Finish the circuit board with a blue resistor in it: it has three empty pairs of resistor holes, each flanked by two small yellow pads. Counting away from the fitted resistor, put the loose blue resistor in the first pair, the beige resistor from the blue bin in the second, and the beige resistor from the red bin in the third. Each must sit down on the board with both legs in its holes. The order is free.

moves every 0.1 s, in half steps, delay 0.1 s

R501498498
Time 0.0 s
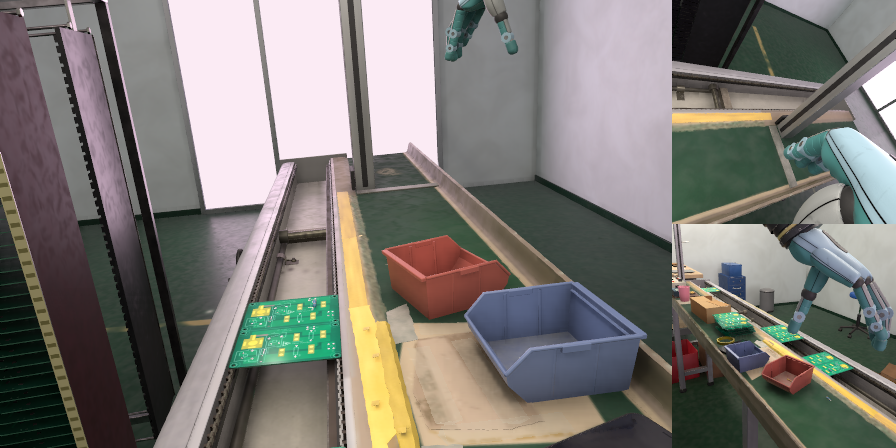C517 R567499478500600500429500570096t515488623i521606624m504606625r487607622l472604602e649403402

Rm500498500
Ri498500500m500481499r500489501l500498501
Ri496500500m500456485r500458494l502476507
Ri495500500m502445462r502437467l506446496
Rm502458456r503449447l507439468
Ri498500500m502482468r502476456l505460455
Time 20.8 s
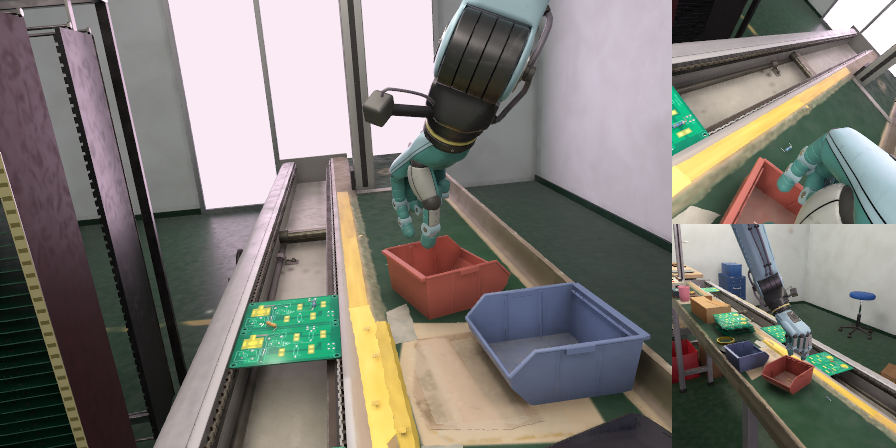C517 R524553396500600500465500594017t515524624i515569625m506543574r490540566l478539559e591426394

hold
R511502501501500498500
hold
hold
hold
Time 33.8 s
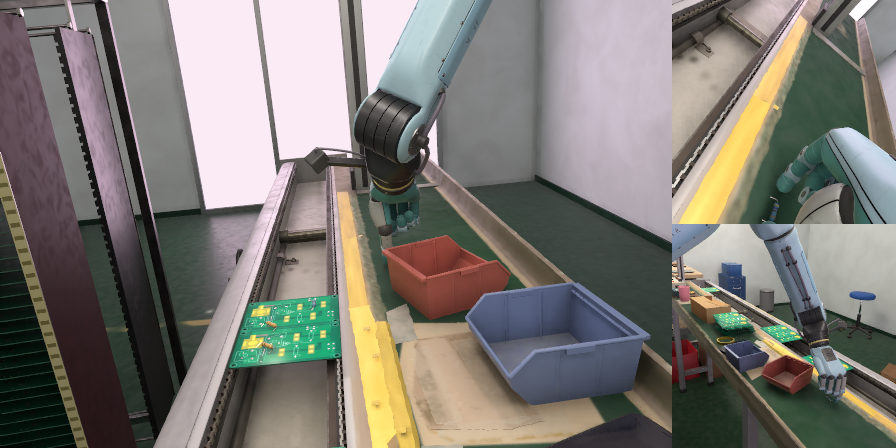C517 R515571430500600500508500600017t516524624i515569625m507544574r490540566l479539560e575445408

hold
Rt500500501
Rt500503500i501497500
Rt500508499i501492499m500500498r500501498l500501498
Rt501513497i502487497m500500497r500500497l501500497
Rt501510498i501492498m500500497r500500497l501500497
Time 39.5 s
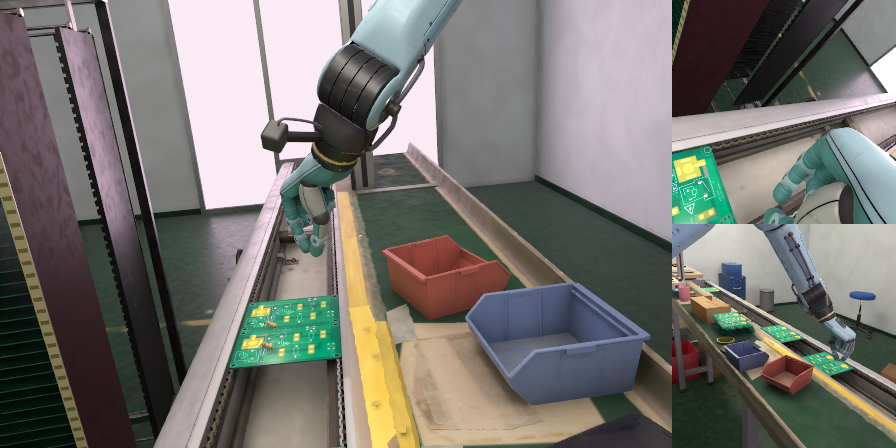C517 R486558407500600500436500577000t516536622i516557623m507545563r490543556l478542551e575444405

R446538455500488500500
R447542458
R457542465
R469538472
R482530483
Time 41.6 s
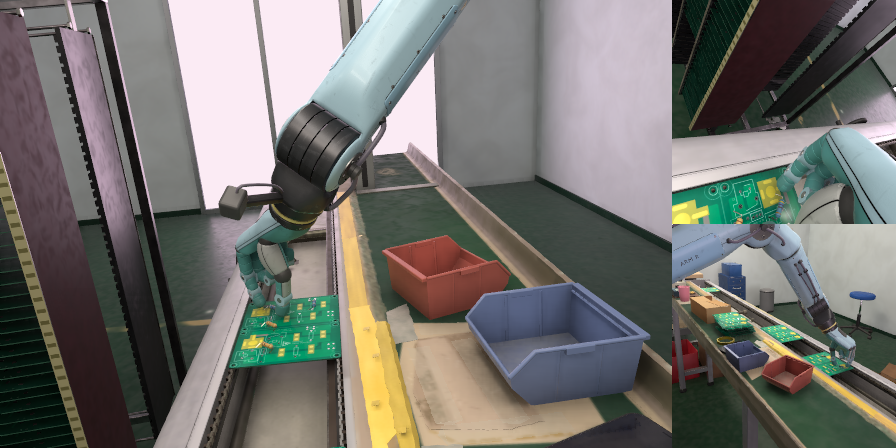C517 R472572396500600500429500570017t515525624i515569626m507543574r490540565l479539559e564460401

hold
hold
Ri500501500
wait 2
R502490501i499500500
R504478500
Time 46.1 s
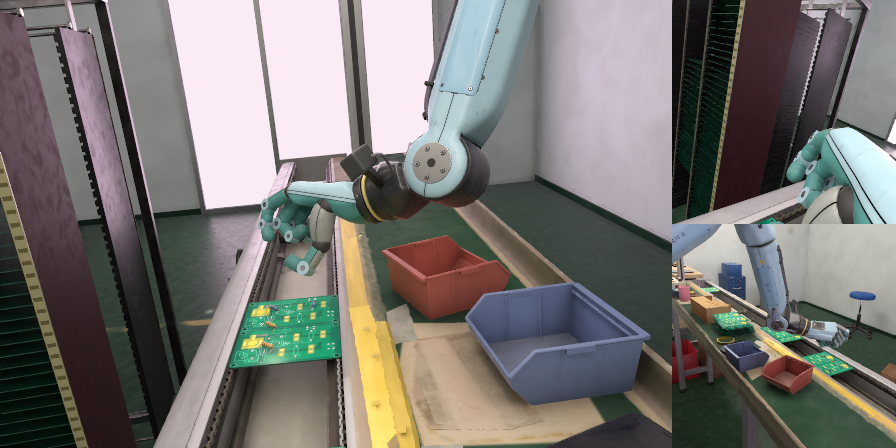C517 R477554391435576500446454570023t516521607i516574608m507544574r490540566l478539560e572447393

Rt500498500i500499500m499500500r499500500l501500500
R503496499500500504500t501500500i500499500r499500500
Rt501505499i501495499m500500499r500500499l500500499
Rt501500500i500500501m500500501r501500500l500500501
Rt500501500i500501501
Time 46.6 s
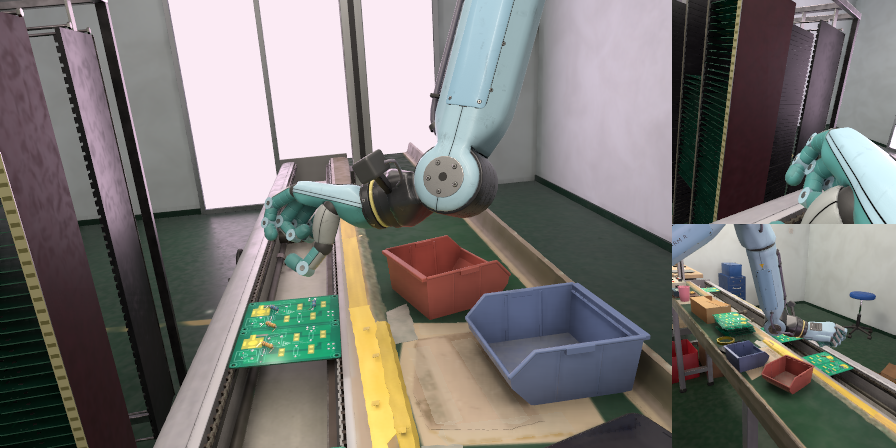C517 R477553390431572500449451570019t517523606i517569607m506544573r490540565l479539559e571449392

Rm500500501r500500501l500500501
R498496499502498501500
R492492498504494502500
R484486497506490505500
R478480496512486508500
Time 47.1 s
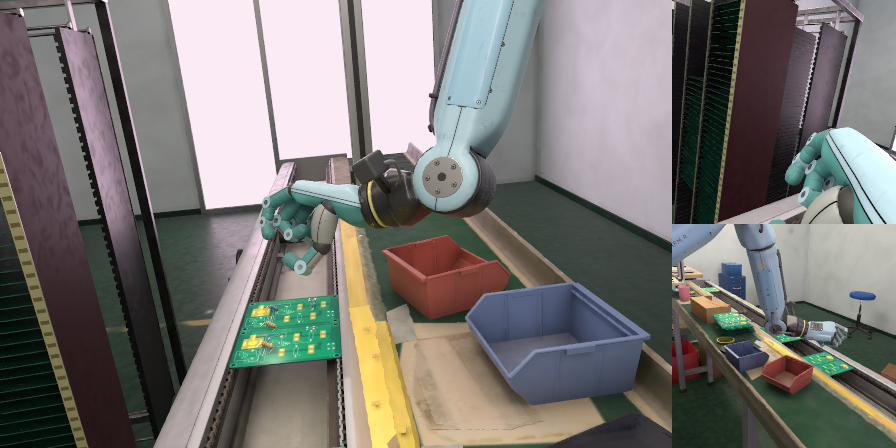C517 R476553390430572499448450569020t517522606i517571608m506544575r490540566l478539560e571449392

R469476495516480509500
R464472492521476512500
R459468490525470514500
R456466486528466515500
R455464484533462515500e493510497
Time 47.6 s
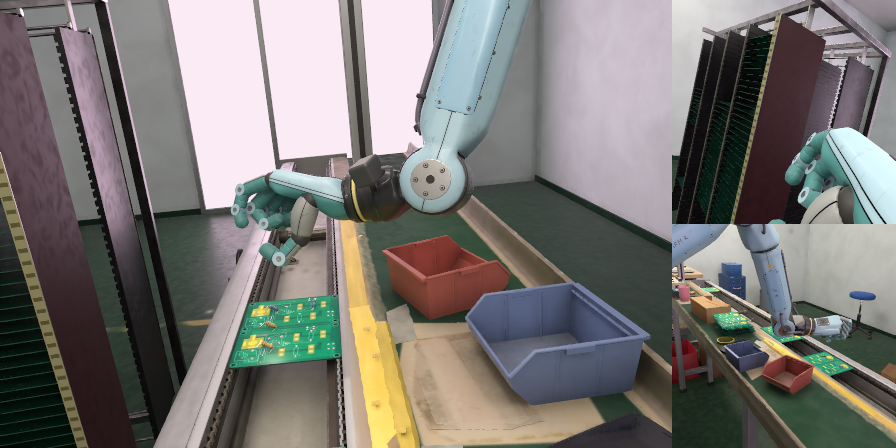C517 R469547389425566497442437552020t517522606i517571608m506544575r490540566l478539560e570450393

R457466478536458517500e491512496
R460466473541454517500e492512494
R465470471543450517500
R471474467545448516500
R477480463548446516500
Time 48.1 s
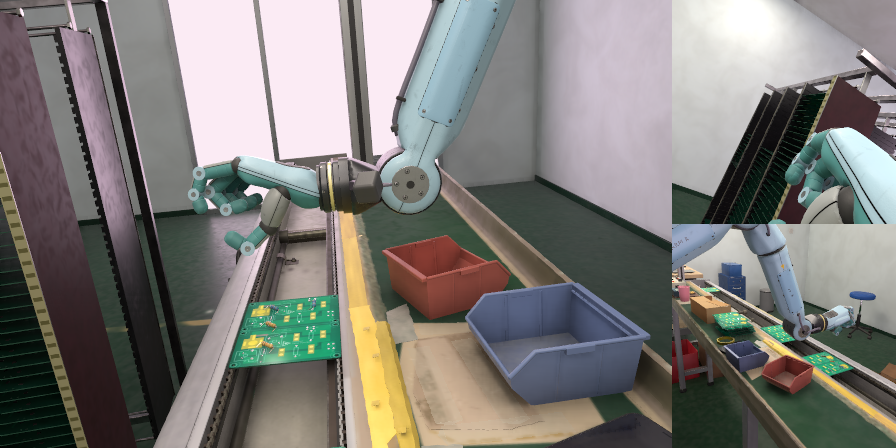C517 R459541383420559489440421512020t517522606i517571608m506544575r490540566l478539560e568452392

R485488460551444515500
R492494459553442514500e490516498
R499502460554440512500e491516496
R507512461555440510500e490518493
R515522467556440508500
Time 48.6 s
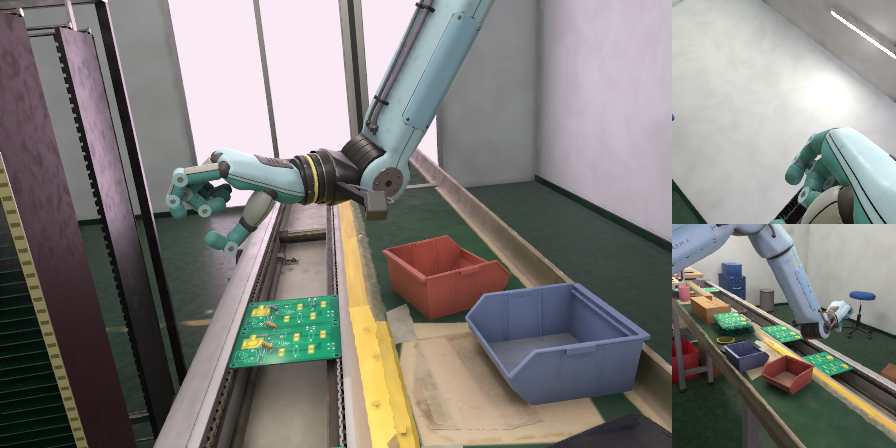C517 R457539374421557478454421459020t517522606i517571608m506544575r490540566l478539560e566456393

R522530477557440506500
R526534488556442502500
R529540498557446500500
R533544509555448499500
R535546519554452498500e494512499
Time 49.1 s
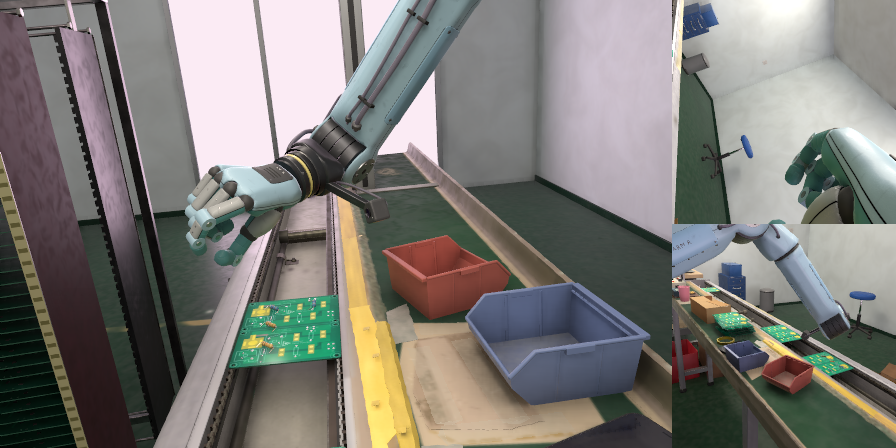C517 R461547370429565472483446417020t517522606i517571608m506544575r490540566l478539560e564459391

R534544527551454495500e495512502
R532540535548460496500e495510502
R531536538545464494500e495510497
R527532541542468495500e496508494
R524526540536472494500e495510496
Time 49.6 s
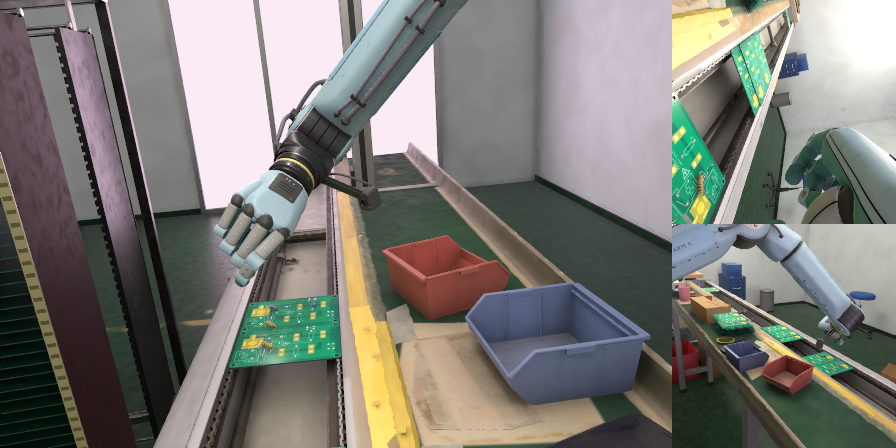C517 R468556377439576477511479403020t517522606i517571608m506544575r490540566l478539560e563462391

R521522536531476495500e496508498
R516516532526482497500
R513510524519486498500
R508504517512492497500
R505500509507496499500
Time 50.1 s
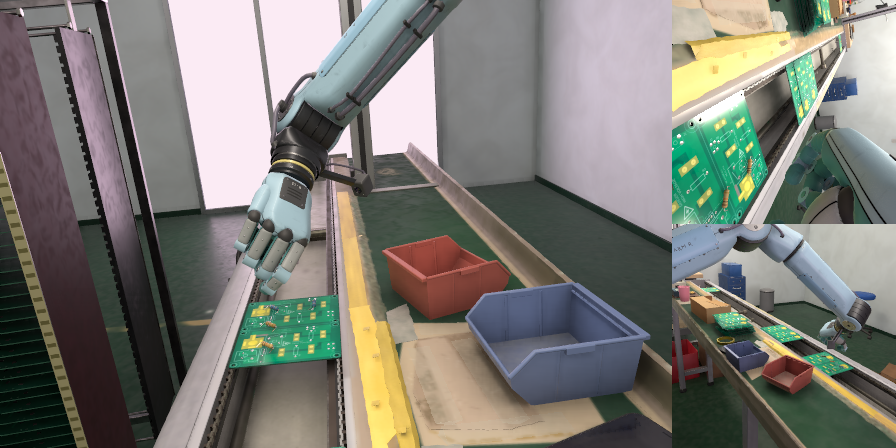C517 R472561384444581484525498403020t517522606i517571608m506544575r490540566l478539560e562463390

hold
R503498499
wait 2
R503500499498494504500
R502504501495488506500
R504510502492480512500
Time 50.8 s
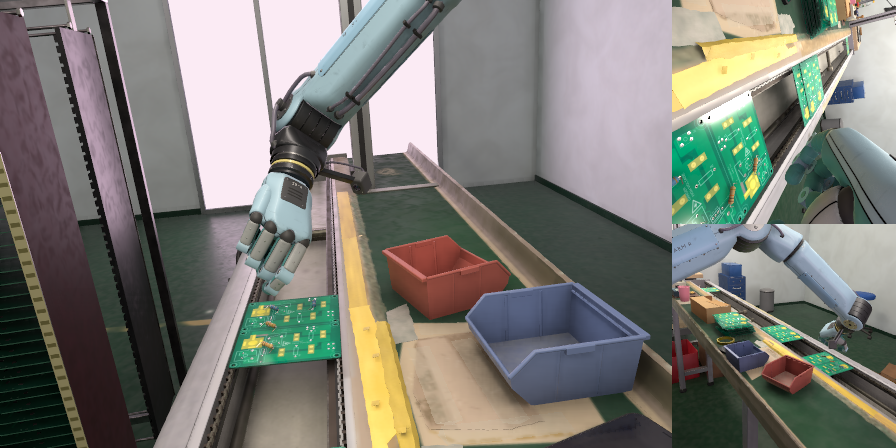C517 R472562385444582485527500404020t517522606i517571608m506544575r490540566l478539560e562463390

R504516502491474516500
R504518502490470517500
R502520501489468519500
R501522503488466521500
R503522503488464521500
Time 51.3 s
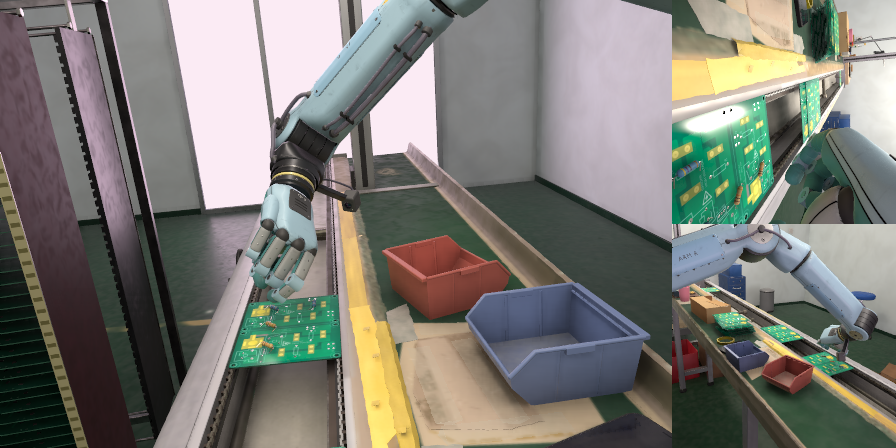C517 R472565385440574469544498410020t517522606i517571608m506544575r490540566l478539560e559470396

R503522503486464520500
R502522501486466520500
R502522501486468520500
R501522498489470519500
R502522501491476514500
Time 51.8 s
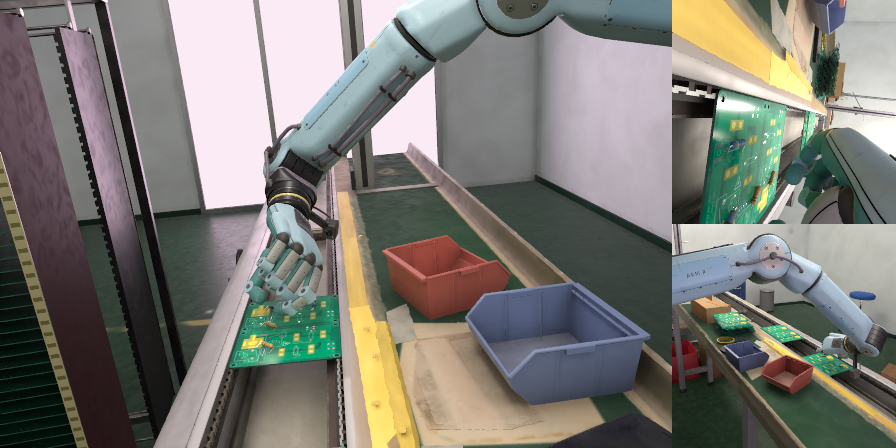C517 R472570384441561447565498424020t517522606i517571608m506544575r490540566l478539560e556483403

R502522501495484511500
R502518501497490507500
R502514501
R501510498
R501506498500500500500
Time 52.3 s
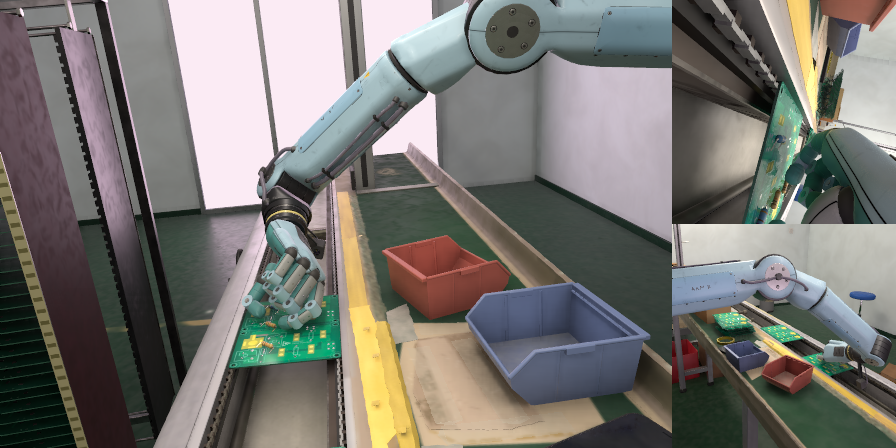C517 R472574384444554438574500433020t517522606i517571608m506544575r490540566l478539560e554492407

hold
hold
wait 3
Rt501503501i500496500
Rt501505501i500495500
Rt501504500i501495500
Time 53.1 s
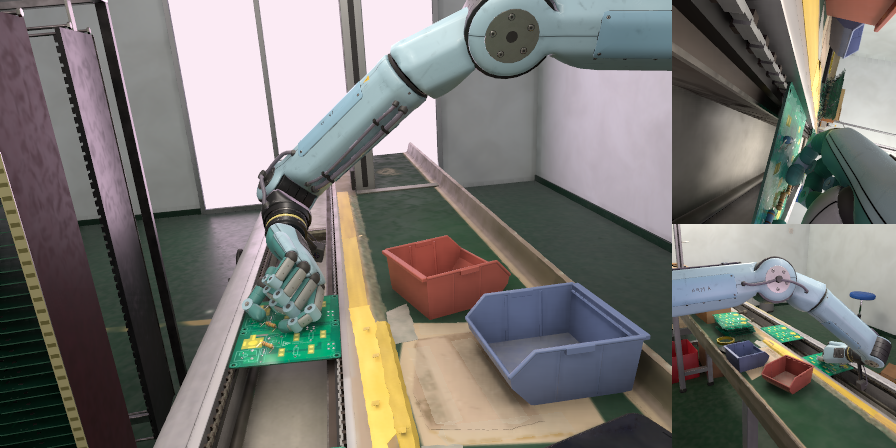C517 R472575384444555438574500433018t516523606i517570608m506544575r490540566l478539560e554493407

Rt501503500i501495500
Rt501502500i501495500
Rt501502500i501495500
Rt501503500i501495500
Rt501503500i501495500
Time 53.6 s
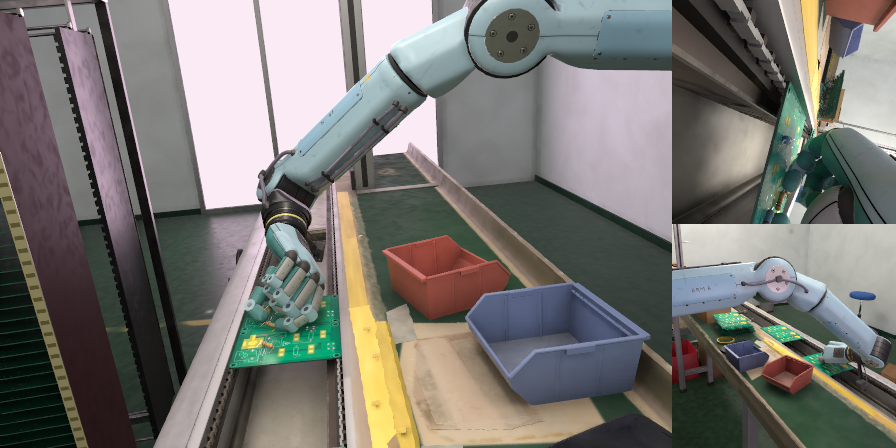C517 R472575384444554438574500433011t517528607i518563608m506543574r490540566l478539560e554493407

Rt500503500i500495500
Rt500500499i500498499
Rt501503498i501496497m500500498r500500498l500500498
Rt501506497i501494496m500500497r500500497l501500497
Ri501493496m500500497
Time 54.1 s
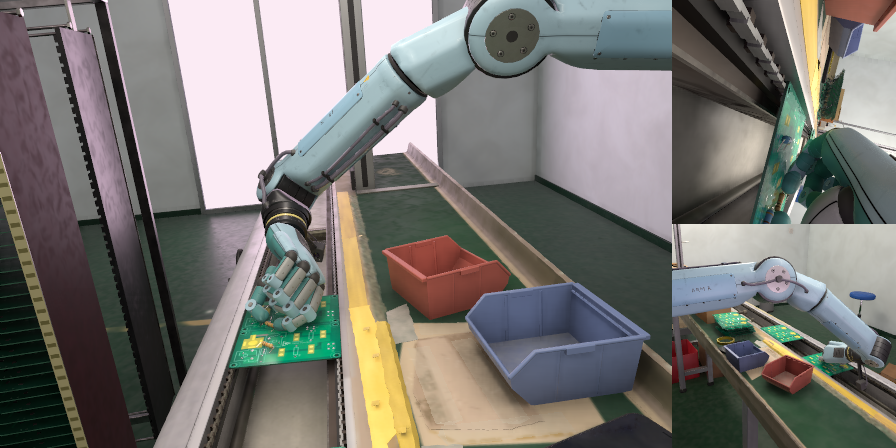C517 R472575384444554438574500433009t517529606i518562608m506544573r490540565l478539559e554493407

Rm500500497r500500497l501501497
Rm500500497r500500497
Rm500500497l501500498
Rm500500497r500500497l500500498
hold
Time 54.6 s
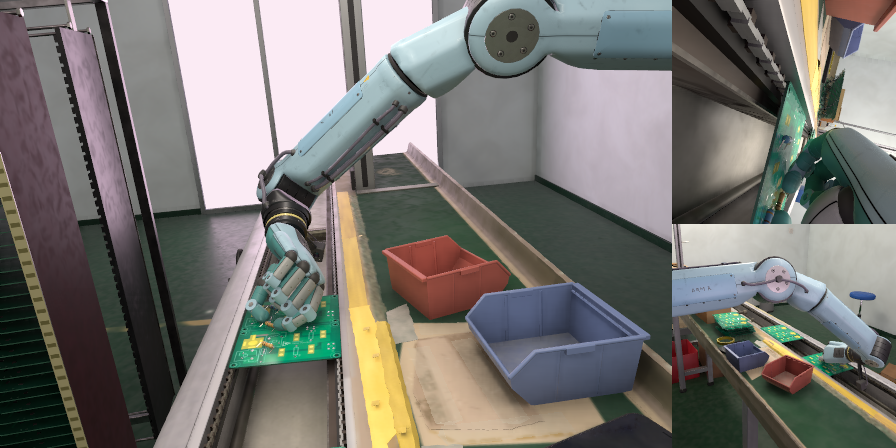C517 R472575384444554438574500433008t517530607i518562608m506544569r490540561l479540555e554493407

Rm500500497r500501497l500500498
R503498499
R503496499m500500497r500501498l500501498
R503490499
R503486499501500498500t501504497i501493497m500501498r499501499
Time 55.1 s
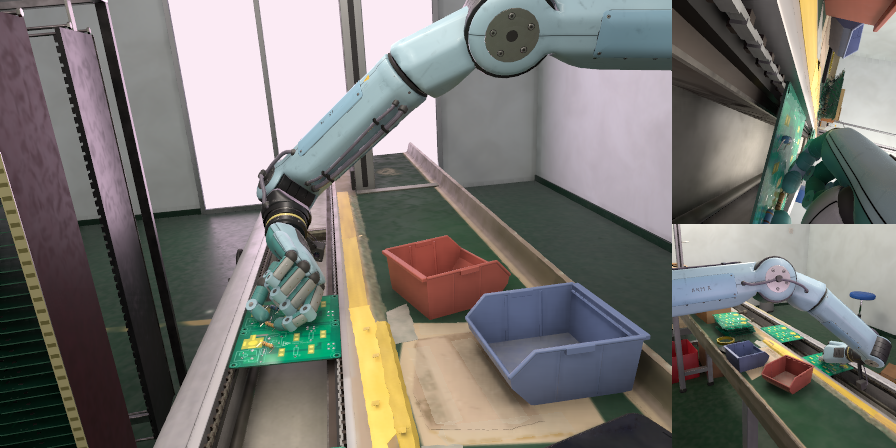C517 R472575384444555438574500433008t517530607i518562608m506544564r490541557l479540552e554493407

R503480497503504495500t500502498i501495498l500501499
R506478496505506489500t500501498i501496498m500501500r500502500l500501500
R507478494508512482500m500500502r500501501l500500501
R510482492512516475500
R512484488515520467500t499501499r500500501l501499501
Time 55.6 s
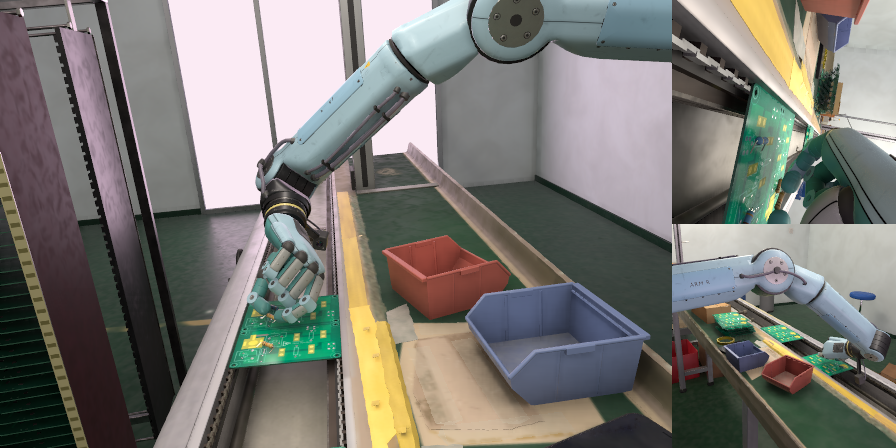C517 R473572384445561442571497430009t518530606i518562608m506545564r490542557l478541552e555489405

R512486488517522464500
R514488489518522462500
R512488488518522462500
R514492489518522462500
R513492486518522462500
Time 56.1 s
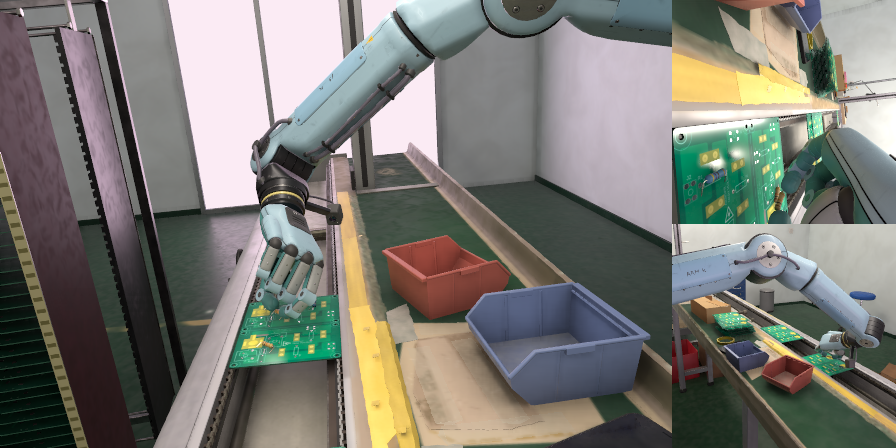C517 R475570382457580459557489419009t517529606i518562608m506544565r490542558l479541553e556482398

R512494488517524464500
R512496488517524464500
R513496491518524462500
R512498488518522462500
R514498489518522462500
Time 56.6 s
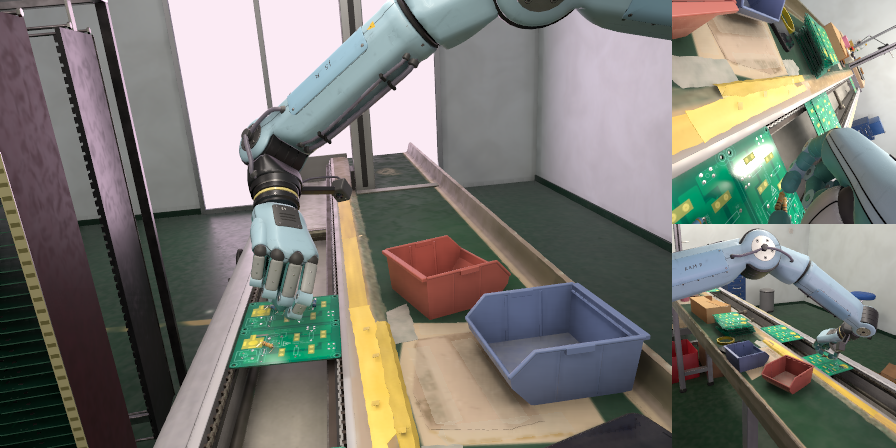C517 R478570380475594476539487409009t517529606i518562608m506544565r490542558l479541553e556480391

R512498488518522462500
R512498488518522462500
R513498491518522462500
R514498489517522464500
R514500489517522464500
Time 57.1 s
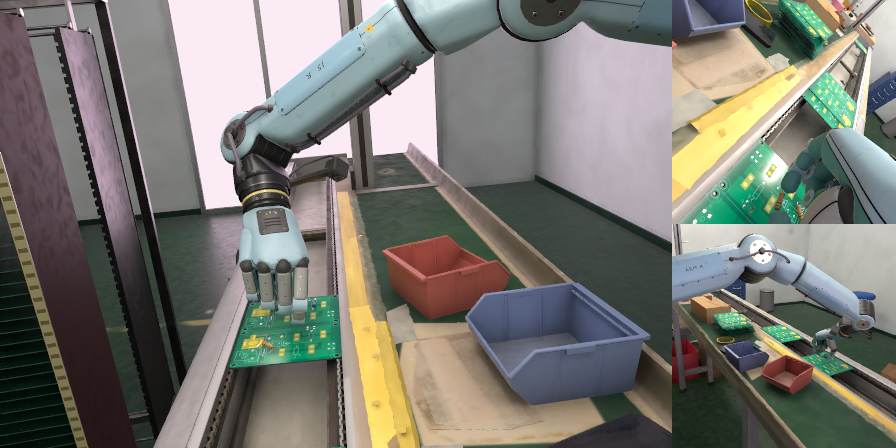C517 R482571379500600490520491403009t517529606i518562608m506544565r490542558l479541553e555483386

R513500491517522464500
R511502490515520467500
R510506493513516473500
R507506494508512482500
R505508498505508489500
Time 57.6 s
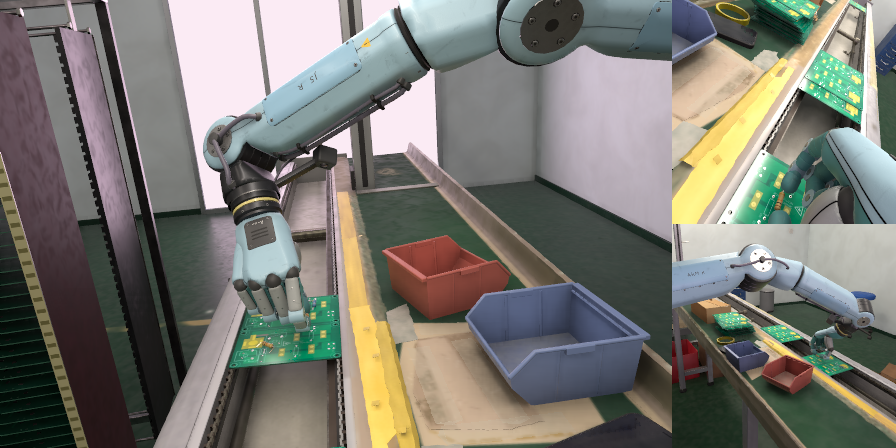C517 R485572377522597500505499400009t517529606i518562608m506544565r490542558l479541553e554489384

R503506499
hold
hold
R503498499
hold
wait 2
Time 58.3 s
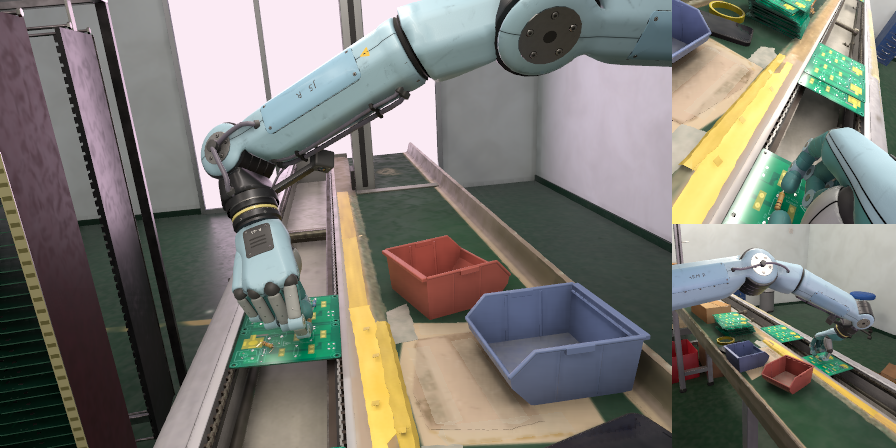C517 R485573377526597501502500400009t517529606i518562608m506544565r490542558l479541553e554491384

R503500499
R504502502498500499500
R504504502
R504504502
hold
hold
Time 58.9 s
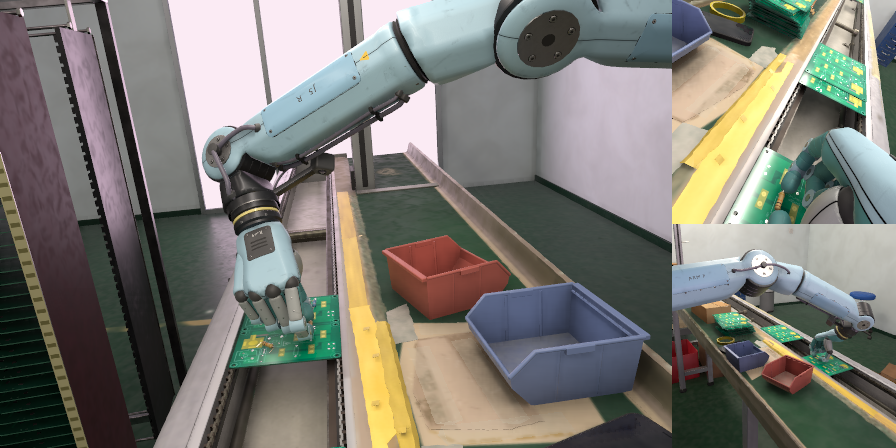C517 R485574377526596500502499400009t517529606i518562608m506544565r490542558l479541553e554492384

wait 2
R503500499
hold
R502502501
hold
R502500501
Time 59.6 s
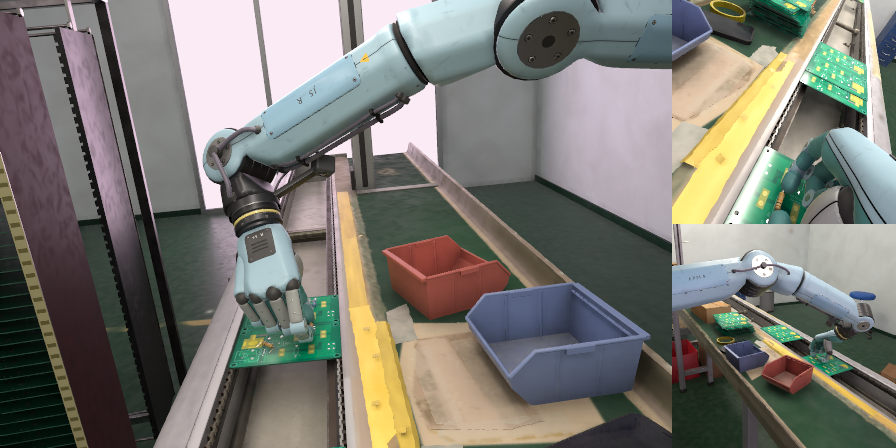C517 R485575377526596500502499400009t517529606i518562608m506544565r490542558l479541553e554492384

R503500499
hold
hold
hold
hold
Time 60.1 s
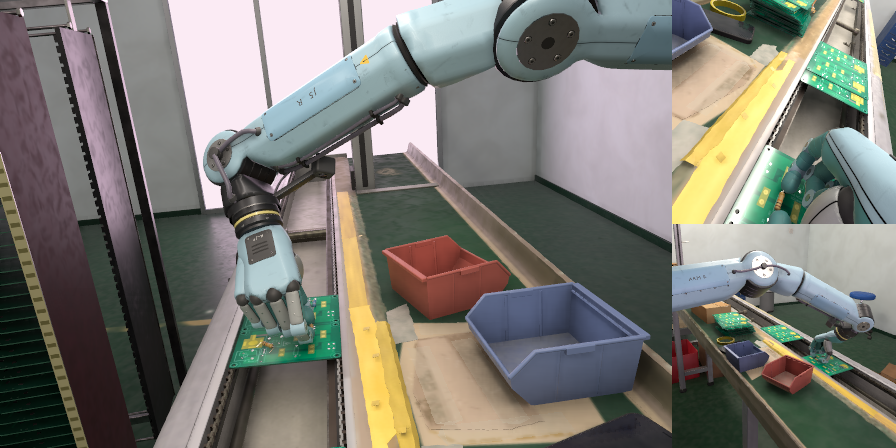C517 R485575378526596500502499400009t517529606i518562608m506544565r490542558l479541553e554493384

R501500498
hold
Rt499502499m500500501
R502500501t499503499i501495498
Ri501494497m500500499r500500499l500501499
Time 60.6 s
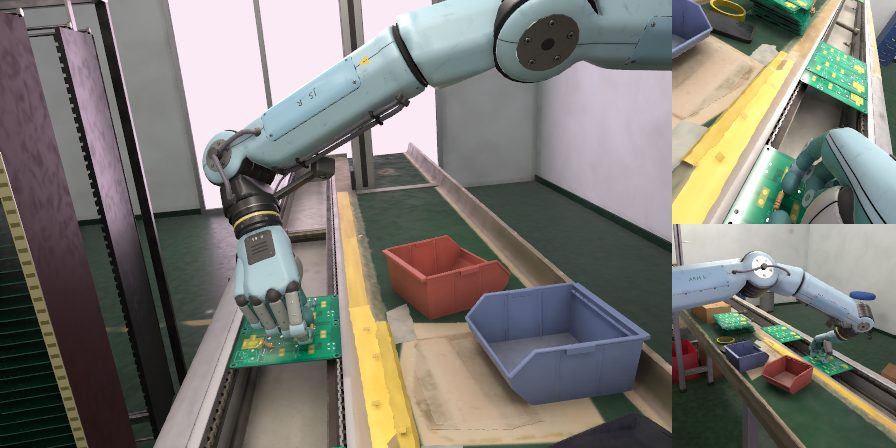C517 R485576377526596500502499400007t517530606i518560607m506544566r490542558l479541553e553493384

Rt501505499i500495499m500500498r500501498
Rt501500501i499501502m500499509r500498508l500498507
Rt501503501i500499503
Rt500503501i500497502
hold
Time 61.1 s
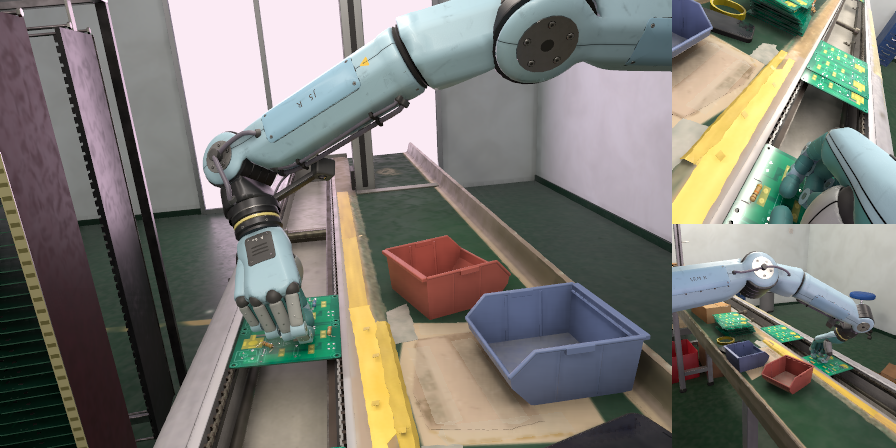C517 R485576378526596500502499400001t517534606i519557608m506543573r490540565l478539559e553493384

R503498499t500504500i500495499
R503500499t500504500
hold
Rt500504500i500499500
Rt500504500
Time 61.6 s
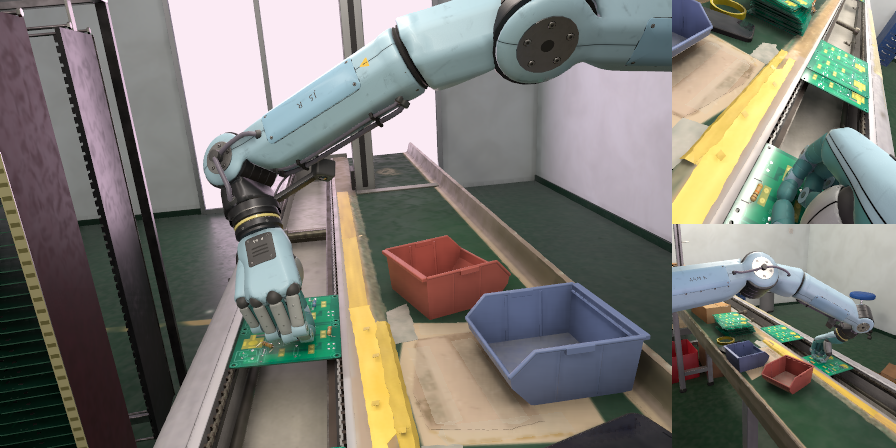C517 R485576378526596500502499400000t517539607i519552608m506543574r490540566l478539560e553493384

R503494499t500499500i500501500
R503490499t500493501i499507500
R502480501t499486500i498515500
R502466501t499484500i498515499
R502454501i499513500
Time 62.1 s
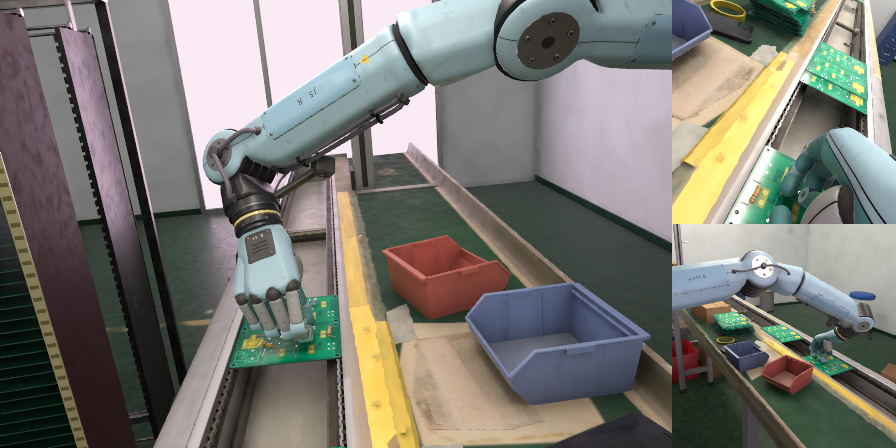C517 R485574378526596500502499400007t517531608i518563608m506543575r490540566l478539560e554493384

R503442499i499506499
R503444499t501498499
R503462499i500501500
hold
R502492501
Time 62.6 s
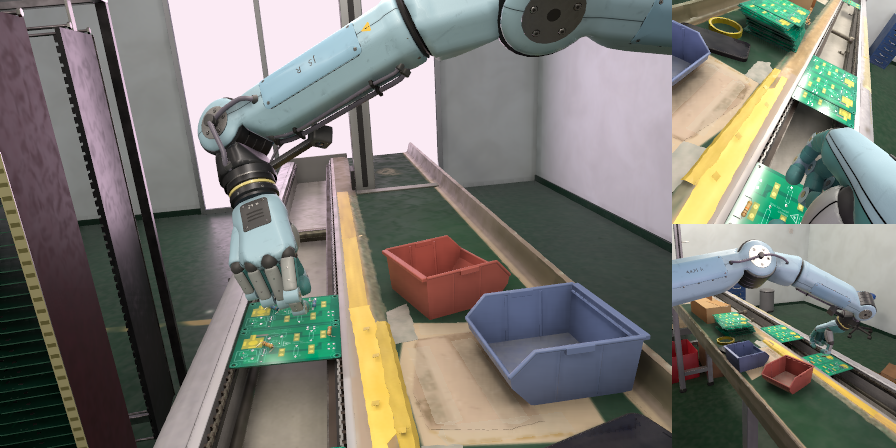C517 R485565377526597500502499400020t517522606i517571608m506543575r490540566l478539560e555486383

hold
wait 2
Rt500498503i499502504
Rt501492512i498511513
Rt500480517i498524516
Rt500472513i499526511
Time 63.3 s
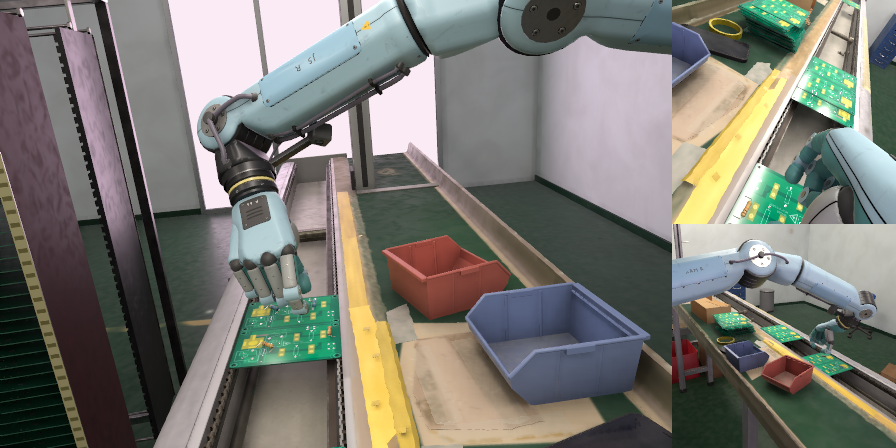C517 R485565378526596500502499400025t517520611i516576614m506543575r490540566l478539560e555486384

Rt498474505i501520503
Rt499485500
Rt498494499i500504499
Rt499498500
hold
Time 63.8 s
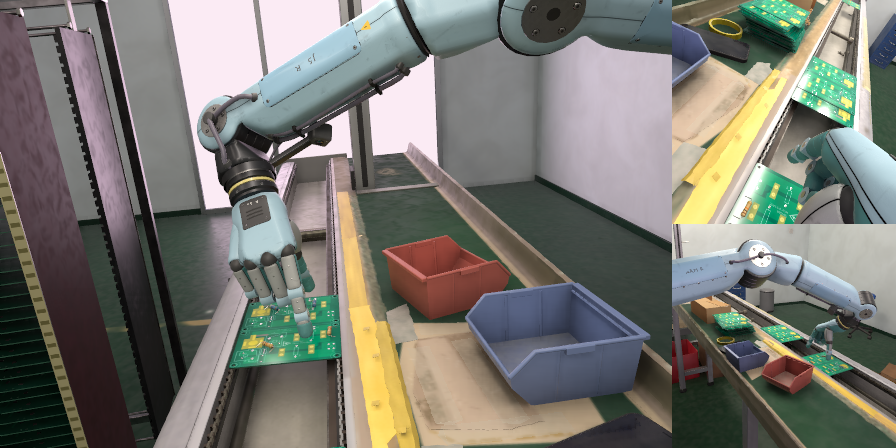C517 R485565378526596500502499400070t516489623i515605624m506543575r490540566l478539560e555486384

hold
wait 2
R512486499499504511500t500506502i500493502
R522476501502508521500t500509502i500489502
R530466501503510528500t499512501i500487501
R534464503504510530500t499511500i500488500
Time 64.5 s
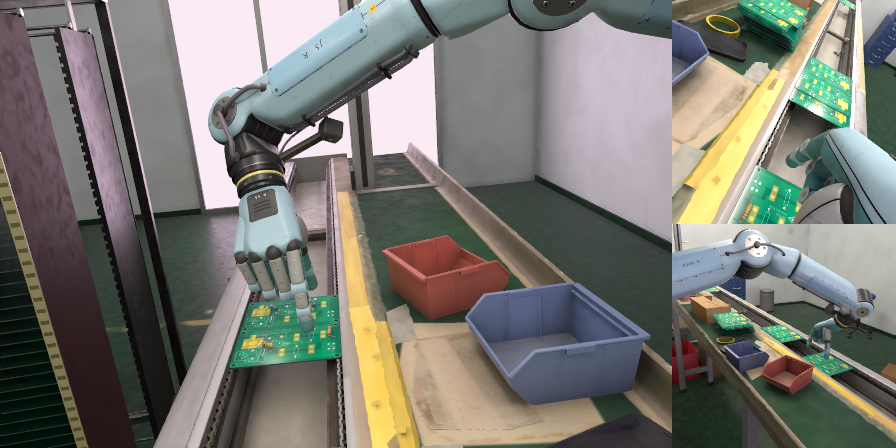C517 R487563378520598499500499400060t515495625i515597626m506543575r490540566l478539560e556480381

R537464502502510529500t500509499i500490500
R535466501502510529500t500509499i500490500
R525476503502508521500t500509500i500489500
Rt500510500i500489500
Rt500511500i500489500
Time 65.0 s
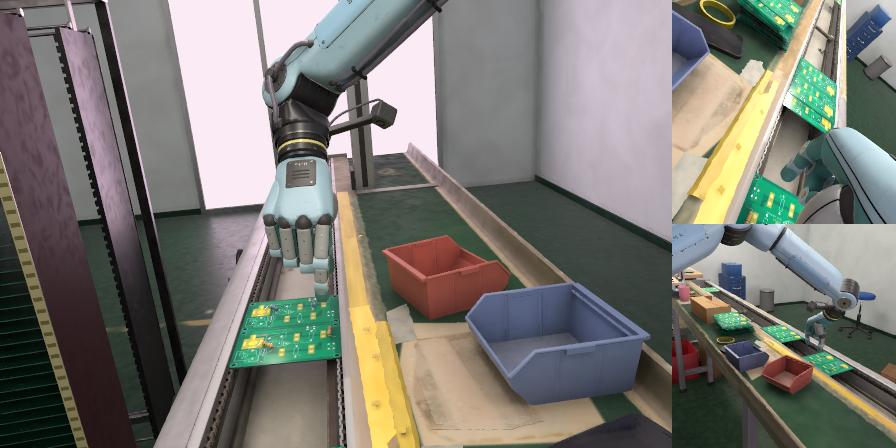C517 R492557378500600500493500400036t515510624i515579625m506543575r490540566l478539560e566460374

Rt500510500i500495500
Rt500509500i500495500
Rt500501500i500494499m500500499
Rt501511498i502483497m500500497r500500498l501501498
Rt500501500i500499500m500501500r500500501l501500500
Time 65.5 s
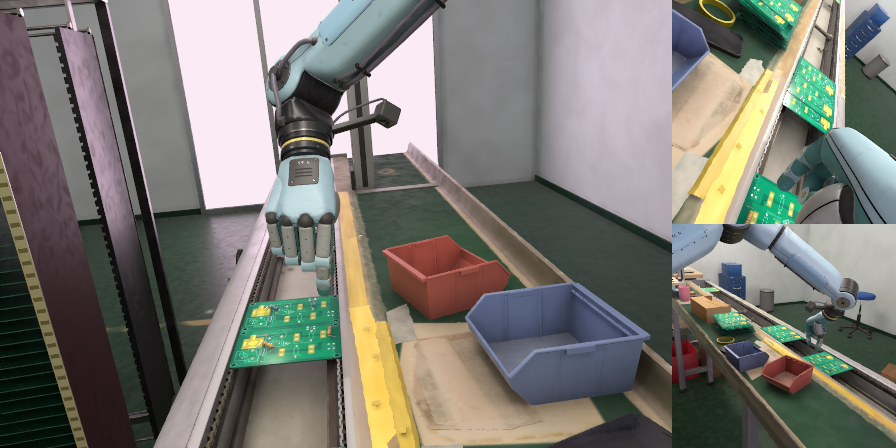C517 R492557378500600500492500400019t515522624i515568625m506543574r490540566l478539560e566458374

R503504499t500501500i500501500m500500501r500500501
R503514499t500498501i499508501r500500501
R503528499
R503542499500502500500
R503548499
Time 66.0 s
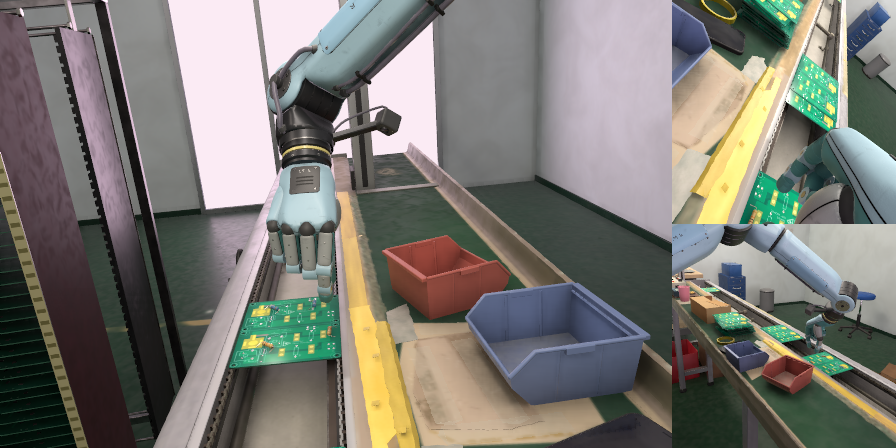C517 R492560378500600500492500400017t515524624i515569625m506543574r490540566l479539560e566460374

R504548500
R504542500
R502534501
R502526501
R502518501
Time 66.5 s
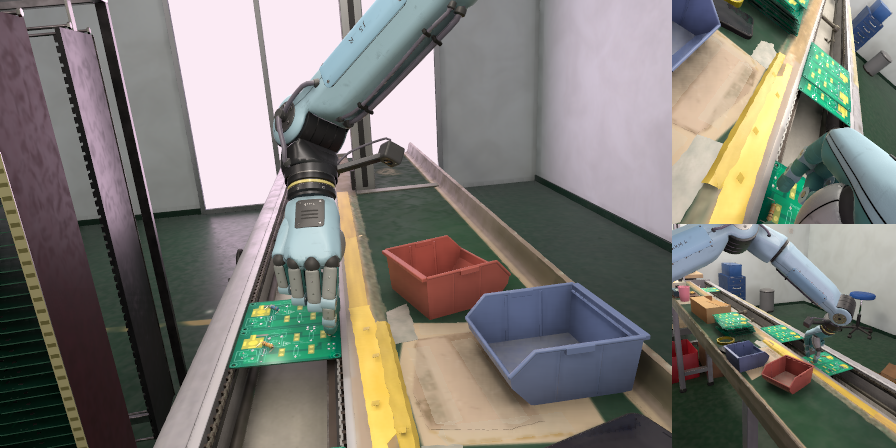C517 R493570378500600500491500400017t515524624i515569625m506543574r490540566l479539560e563465374

R503512499
R503508499
hold
R502502501
hold
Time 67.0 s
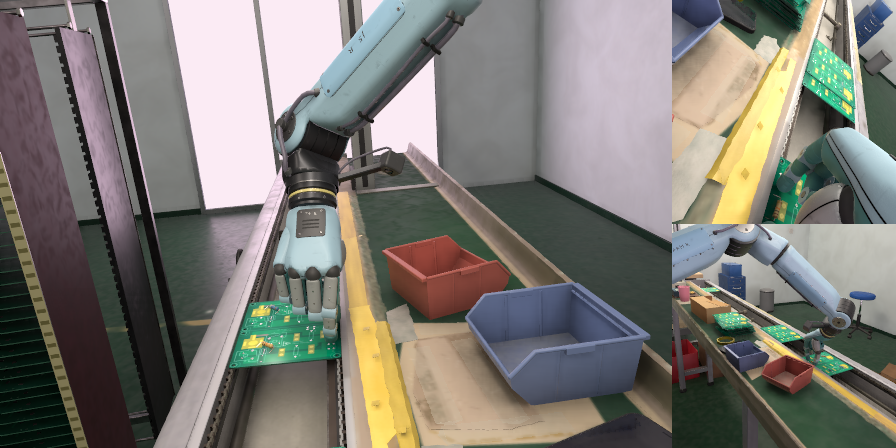C517 R493572378500600500491500400017t515525624i515569625m506543574r490540566l479539560e562466374

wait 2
R503500499t500504500i500498500
R503498499t500505500i500497500
Ri500496500
Rt500505500
Rt500504500i500497500
Rt500504500i500496500
Rt500505500
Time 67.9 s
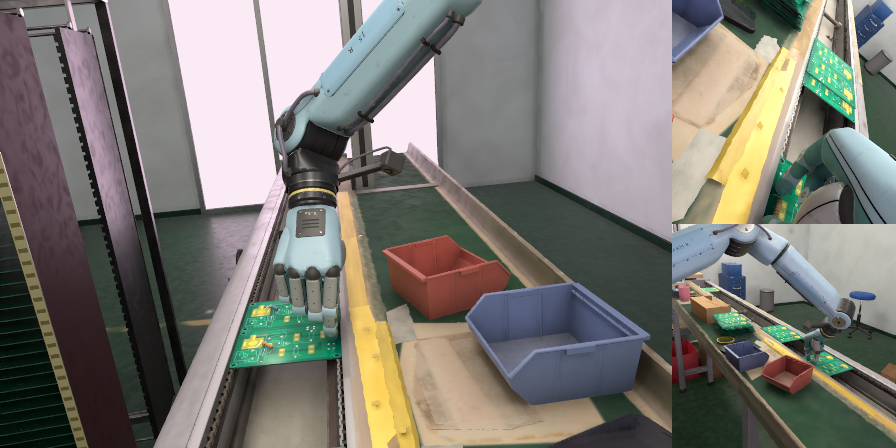C517 R493572378500600500491500400009t516530625i516565625m506543574r490540566l479539560e562466374

Rt500505500i500496500
Rt499505500i500496501
R503498499t499505499i500496500
Rt500506500i501495500
R502498501i501493500
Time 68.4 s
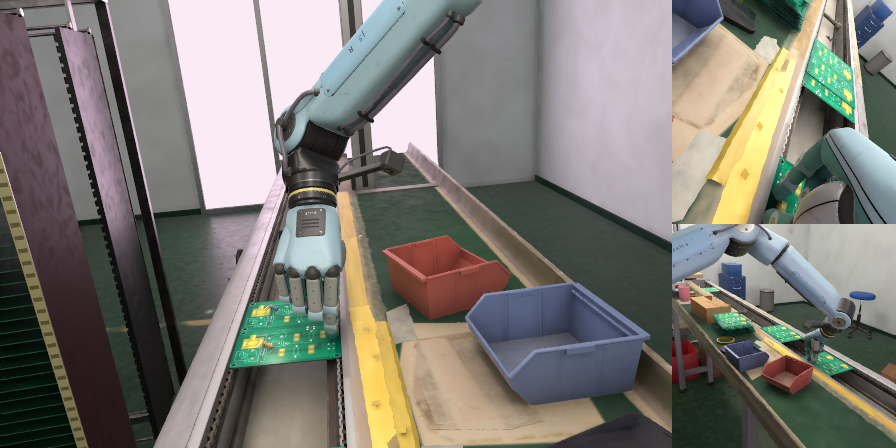C517 R493572378500600500492500400000t515536625i516560626m506543574r490540566l479539560e562466374

Rt500504500i500496500
Rt500503499i500496499
Rt500508497i501492496m500500498r500500498l500500499
Rt501513495i502487495m500500497r500500497l500500497
R502496501t501512495m500500497
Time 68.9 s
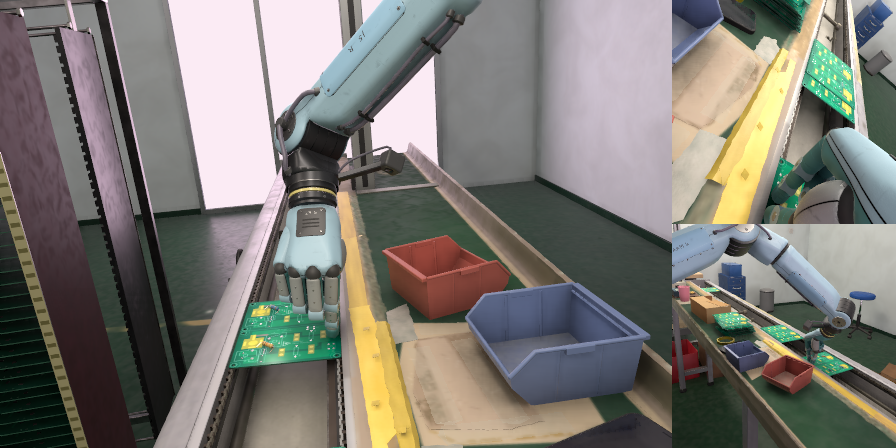C517 R493572378500600500491500400000t515539625i516557626m506543574r490540566l479539559e562466374

R503492499t501508497i502492497m500500497r500500497l501500497
R503486499t500506498i501493498m500500497r500500497l501501497
R501482498m500500497
R500474500m500500497r500501498l500501498
R500464500m500500497
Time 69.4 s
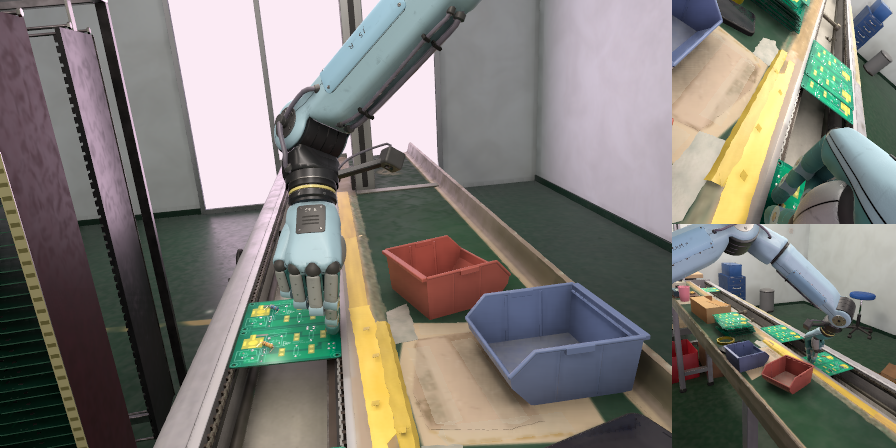C517 R493570378500600500491500400000t515539625i516557626m506544569r490540561l479540555e563465374

R502452501
R503444499r499501499
R503448499
R503456499
R503470499
